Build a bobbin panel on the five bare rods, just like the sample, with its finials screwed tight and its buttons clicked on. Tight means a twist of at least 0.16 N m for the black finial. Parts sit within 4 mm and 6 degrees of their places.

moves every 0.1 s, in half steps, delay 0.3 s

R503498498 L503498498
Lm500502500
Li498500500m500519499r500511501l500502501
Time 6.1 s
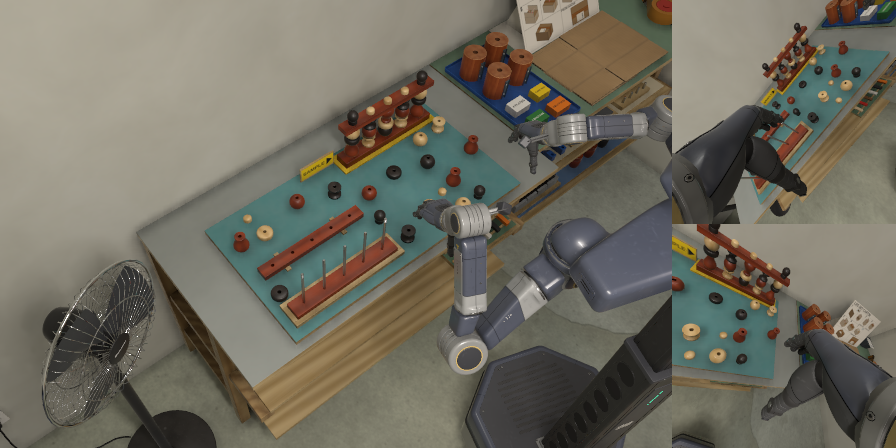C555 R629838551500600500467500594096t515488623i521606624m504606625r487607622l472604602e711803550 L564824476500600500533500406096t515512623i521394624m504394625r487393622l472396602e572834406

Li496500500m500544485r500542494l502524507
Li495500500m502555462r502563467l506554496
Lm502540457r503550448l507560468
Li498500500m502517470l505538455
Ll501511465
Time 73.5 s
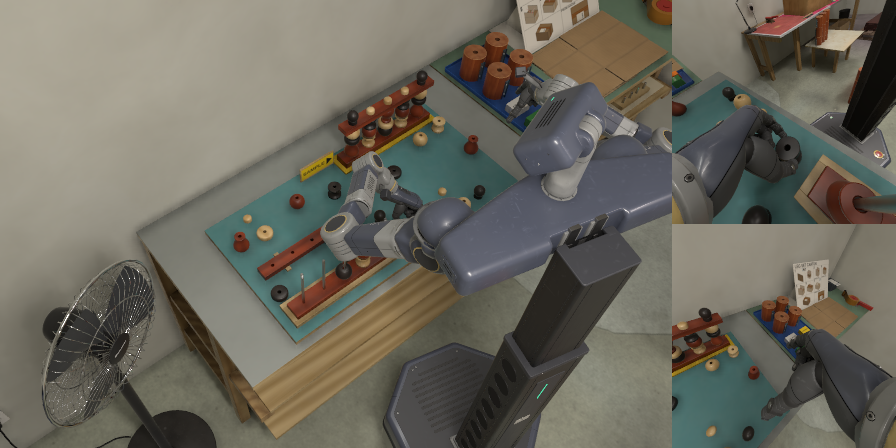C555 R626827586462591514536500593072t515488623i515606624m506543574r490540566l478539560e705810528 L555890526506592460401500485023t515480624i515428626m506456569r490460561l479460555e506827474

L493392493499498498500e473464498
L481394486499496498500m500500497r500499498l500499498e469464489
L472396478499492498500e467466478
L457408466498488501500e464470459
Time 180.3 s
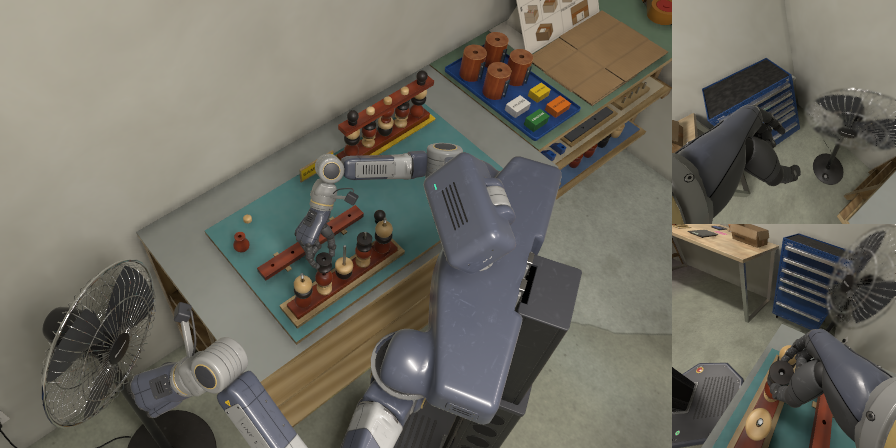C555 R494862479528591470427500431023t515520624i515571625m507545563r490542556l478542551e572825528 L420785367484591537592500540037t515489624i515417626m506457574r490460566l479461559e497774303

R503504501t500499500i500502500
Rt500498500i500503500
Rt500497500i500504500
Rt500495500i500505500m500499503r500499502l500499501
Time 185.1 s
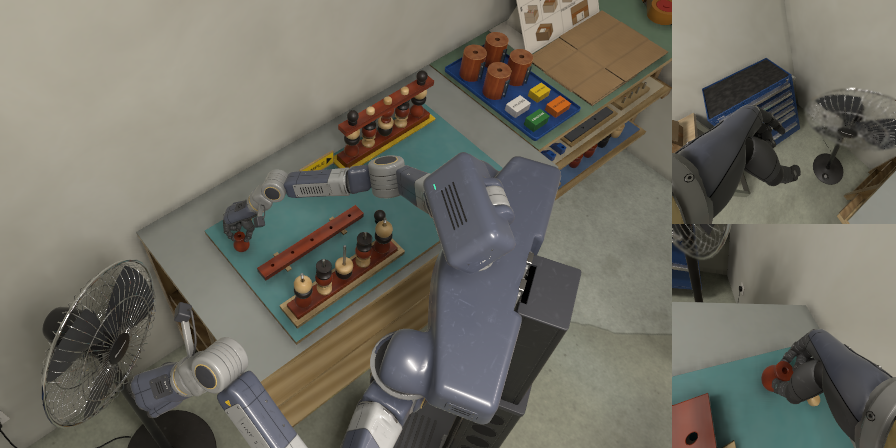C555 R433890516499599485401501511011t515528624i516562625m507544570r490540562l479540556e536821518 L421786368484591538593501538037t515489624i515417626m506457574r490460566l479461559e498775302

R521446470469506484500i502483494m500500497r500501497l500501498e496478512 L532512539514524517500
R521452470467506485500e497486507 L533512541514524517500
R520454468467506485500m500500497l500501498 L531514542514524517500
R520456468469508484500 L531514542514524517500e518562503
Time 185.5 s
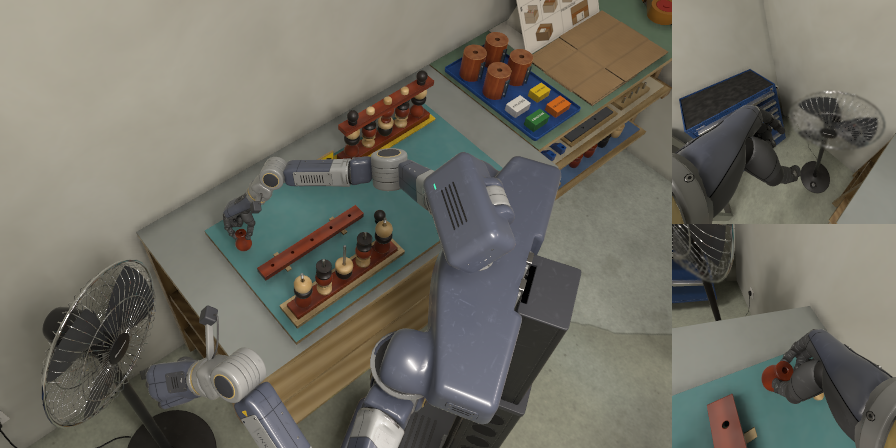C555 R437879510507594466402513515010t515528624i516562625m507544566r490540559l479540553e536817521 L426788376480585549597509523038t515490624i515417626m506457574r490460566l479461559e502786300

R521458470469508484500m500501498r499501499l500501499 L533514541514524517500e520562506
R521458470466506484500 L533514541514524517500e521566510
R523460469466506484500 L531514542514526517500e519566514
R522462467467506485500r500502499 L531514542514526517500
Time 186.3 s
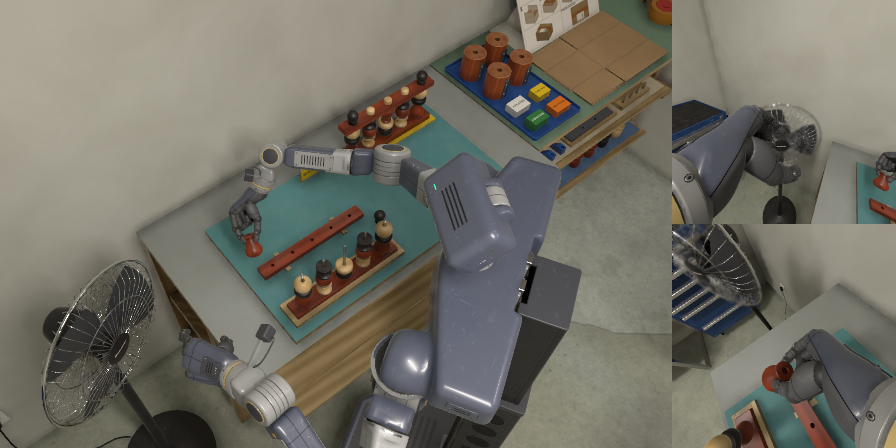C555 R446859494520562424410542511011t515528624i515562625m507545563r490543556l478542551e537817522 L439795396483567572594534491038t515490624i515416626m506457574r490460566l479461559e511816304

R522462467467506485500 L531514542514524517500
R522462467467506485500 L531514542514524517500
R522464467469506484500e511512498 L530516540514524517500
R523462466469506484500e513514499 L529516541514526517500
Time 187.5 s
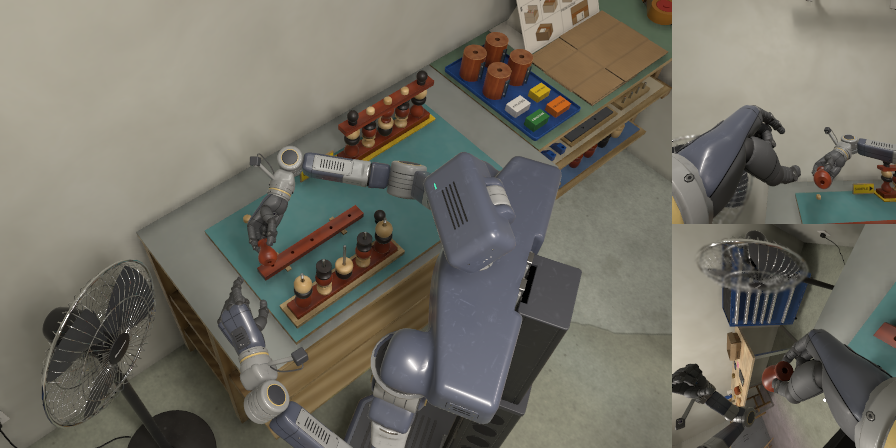C555 R459832471514487402430569481011t515528624i515562625m507545563r490543556l478542551e549830519 L459804425509539592557574463038t515490624i515416626m506457574r490460566l479461559e521848333

R523464462470506486500 L526514540511522517500
R522466464473506487500 L524512537510520515500
R518474472477504491500 L517510527509514511500
R513480480484502494500 L512506519506508506500
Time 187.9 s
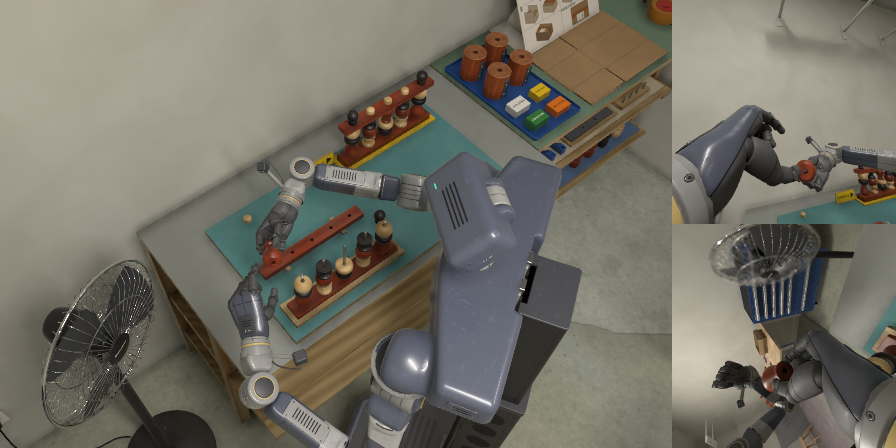C555 R464823463506462408437570467011t515528624i515562625m507545563r490543556l478542551e556838514 L465807435521532592539584462038t515490624i515416626m506457574r490460566l479461559e518851340

R509488485492502495500 L508504512502506503500
R505494490496500498500t504518495i503484495 L504504507
R503496493
L502498499501500502500
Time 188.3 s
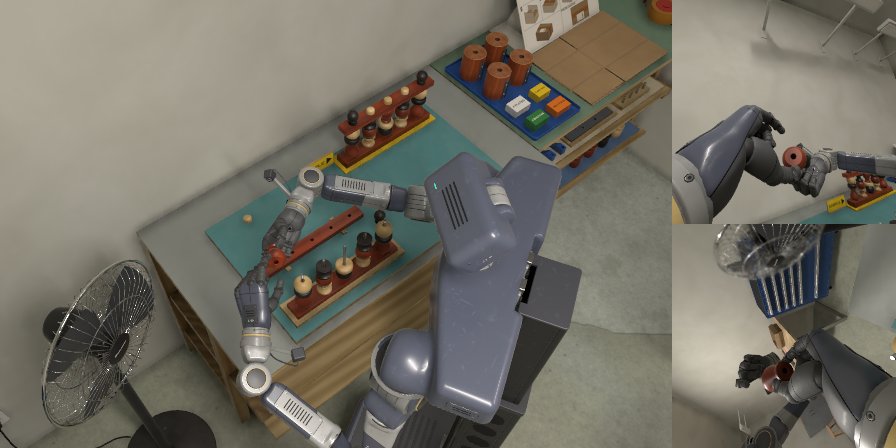C555 R466818458501451413440570460011t515528624i515562625m507545563r490543556l478542551e560842510 L468809440527529592531587463038t515490624i515416626m506457574r490460566l479461559e516851343

Rt501517495i502483494 L502498499
hold
hold
hold
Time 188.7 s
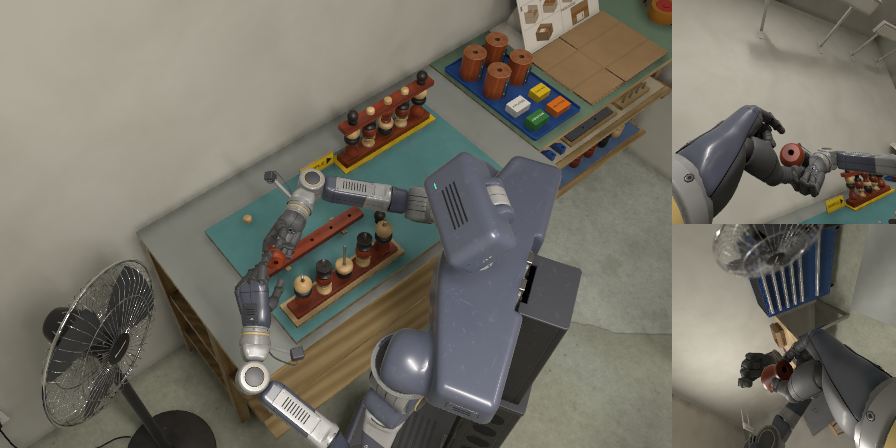C555 R466817457501450414441569459011t517529624i516563625m507545563r490543556l478542551e559842509 L468809440528529592530588463038t515490624i515416626m506457574r490460566l479461559e515851343

R502500499
L503500498
hold
L503498498
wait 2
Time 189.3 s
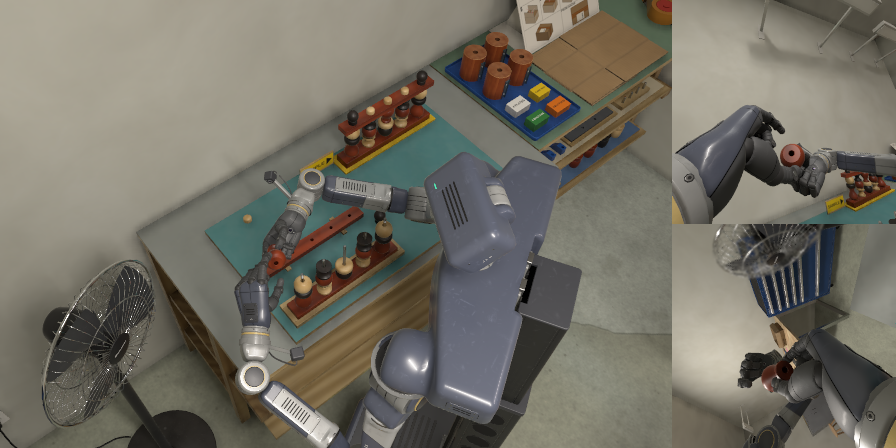C555 R466817457501450414441569459010t516529624i515563625m507545563r490543556l478542551e559842509 L468809440528529592531588463038t515490624i515416626m506457574r490460566l479461559e516851343

L503504512496496500500
L502508525494494502500
L501510528497496502500
L500512526497496502500
L500510522
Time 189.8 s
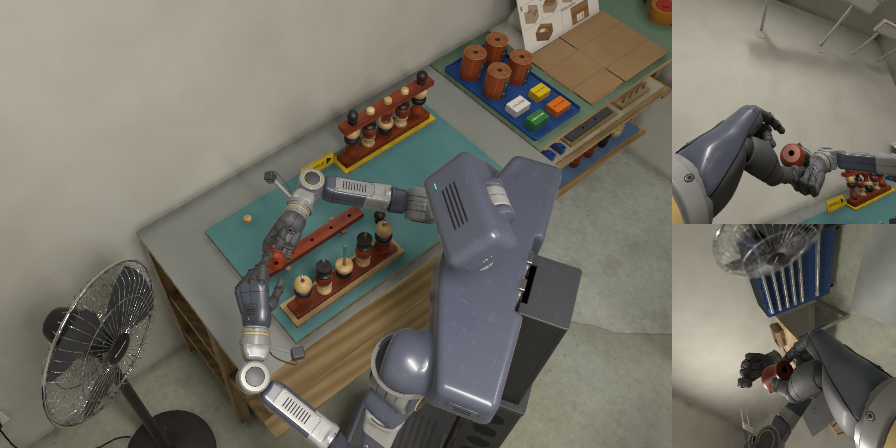C555 R466817457501450414441569459010t516529624i515563625m507545563r490543556l478542551e559842509 L468809442526531592531587462038t515490624i515416626m506457574r490460566l479461559e515851344

L500508519t500496500i500504500
L500506512t500495500i500505500
L500504504i500505500
Lt500496500i500505500
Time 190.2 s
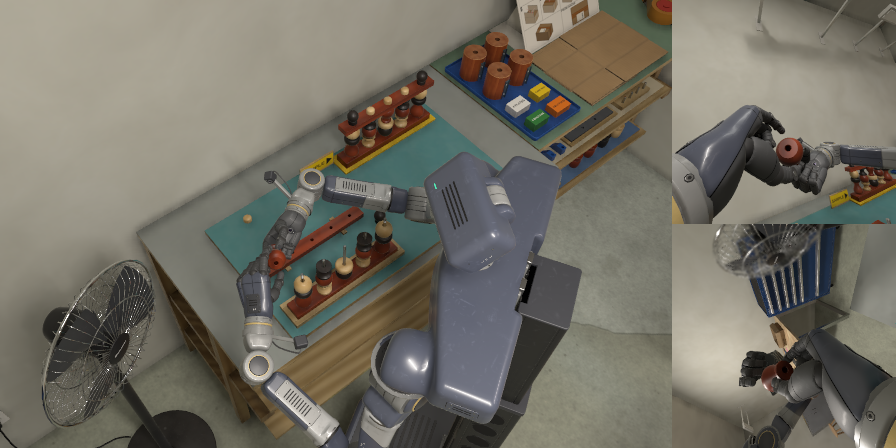C555 R466817457501450414441569459010t516529624i515563625m507545563r490543556l478542551e559842509 L467812448524533592531587461038t515490624i515417626m506457574r490460566l479461559e513851345

Lt500496500i500505500
Rt500516495i503482494 Li500505500
Lt500501500i500506500
Lt500497500i500503500
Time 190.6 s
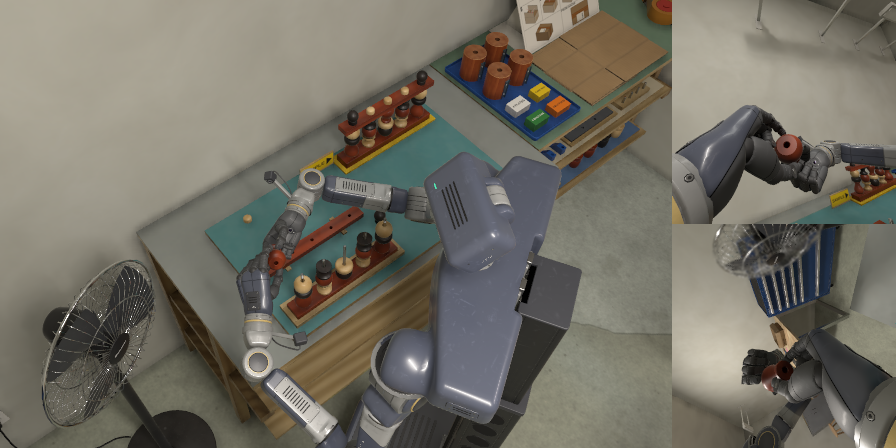C555 R466817457501450414441569459010t516529624i515563625m507545563r490543556l478542551e559842509 L467813449524533592531587461029t515484624i515424626m506457574r490460566l479461559e513851346

Lt501491499i501507499m500500498r500500498l500500498
Rt500512497i502486496 Lt501485498i501511498m500500497r500500497
Rt500504499i501495499 Li501512497m500500497l501500497
Rt500499500i500501500 Lt501485498i501514497m500500497r500500497
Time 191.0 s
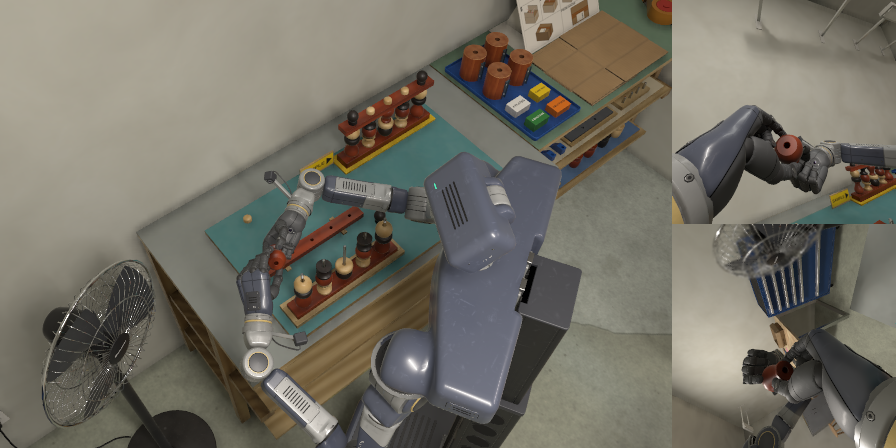C555 R466817457501450414441569459011t516529624i515563625m507545563r490543556l478542551e559842509 L467813449524533592531587461028t515485625i515426626m506457574r490460566l479461559e513851346

Rt500498500i500502500 Lm500500497r500500497l501499497
Rt500497500i500503500 Lm500500497
Rt500496500i500504500 Lm500500497r499500497l500500498
Rt500491500i500510500m500499505r500498504l501498502 Lm500500497l500500498
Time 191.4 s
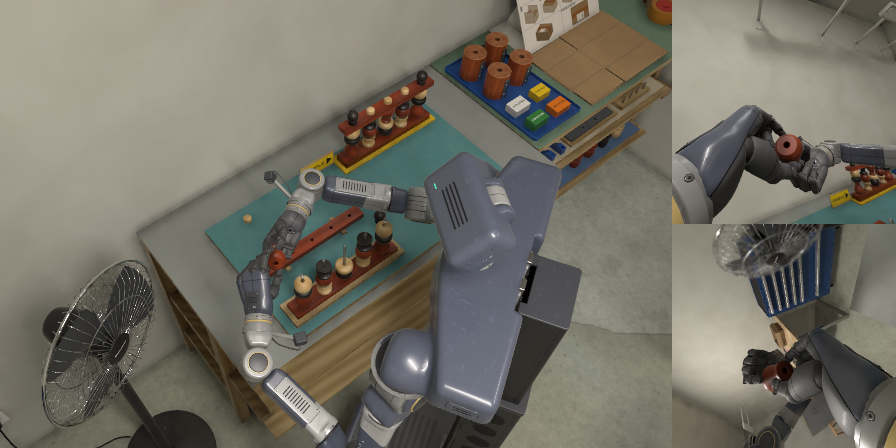C555 R466817457501450414441569459014t516527624i515565626m507545563r490543556l478542551e559842509 L467813449524533592531587461026t515483624i515427625m507457569r491460562l479461556e513851346

Rt500493500m500498507r500499503l501498505 Lm500500497r500499497l500500498
Rm500498507r500498507l500499504
Rm499500506r500500504l500499503 Lm500499498r500499498l500499499
R501502502m499500505r500500504 L504498500499500498500e492494491
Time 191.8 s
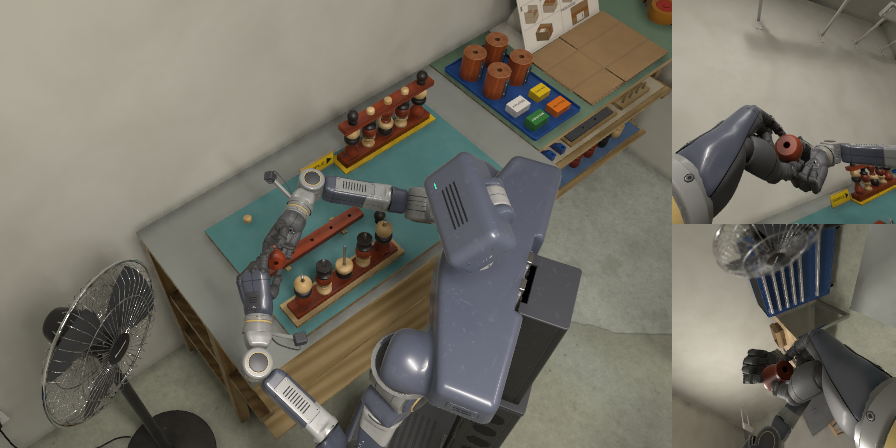C555 R466817457501450414441569459023t516520624i515572626m507544565r490542558l479540552e559842509 L467813449524533592531587461026t515483625i515427625m507457566r490460559l479460553e513851346

R501510523504500502500r500500502l500500502 L513498499493502500500e486490483
R501518547509498504500r500500502l500500502e495482522 L524502501484506501500m500499499r500499499l500499499
R505520563520496506500e494468535 L535512518474508500500
R510518572530496509500r500499501l501500502e494460542 L544520536468508502500
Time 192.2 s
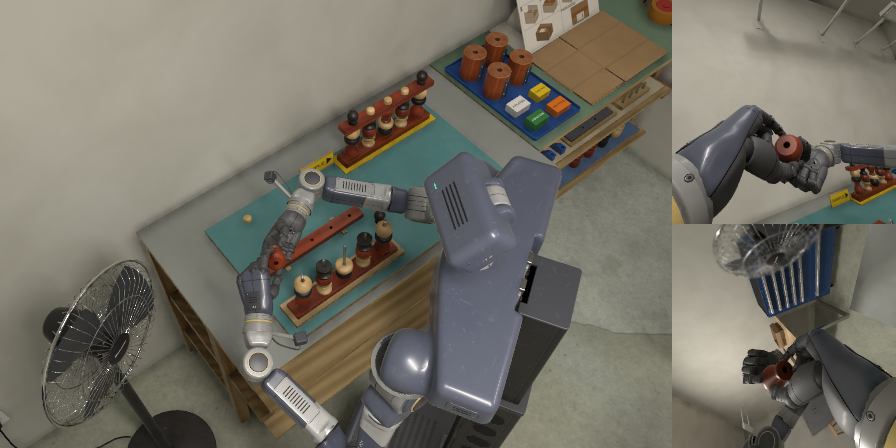C555 R466818458501450413441569459027t515518624i515576626m506543573r490541563l478539556e559841510 L468813449524534591531586460027t515483625i515427625m507456564r490459557l479459552e512850344

R514514570534494512500r500499501 L548526545465510501500r499499499
R515512561536492512500r500499501 L548528550464510499500
R516508554536494512500 L547530551464510499500
R516506551535494511500 L545530552465510501500
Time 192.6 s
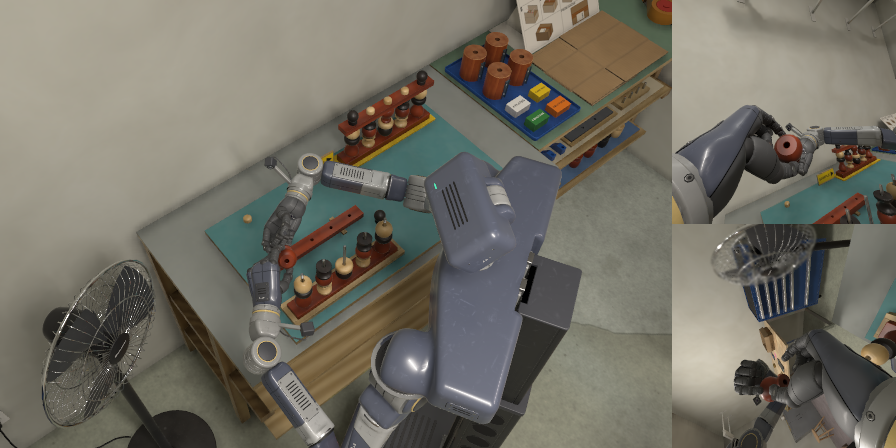C555 R467823472506466406437572470027t515518624i515576626m506543574r490541565l479539559e559834518 L476817454529552580528576441027t515483625i515427625m507455563r490458556l478458551e500842337

R518506550535494511500 L545530552465510501500e407430543
R517506549536494512500 L546532554464510499500e416432561
R517506546536492512500 L547532555464510499500e429440579
R519504545535492511500 L546532554464510499500e444446590
